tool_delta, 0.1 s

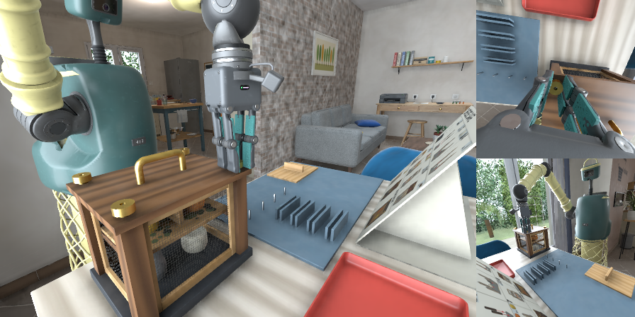R -8 115 383, 0 100 -1, -77 -1 -63, 21. Base. Camera 328, -1 29 96, 100 3 0

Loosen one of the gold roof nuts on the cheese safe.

R500501499501500445491
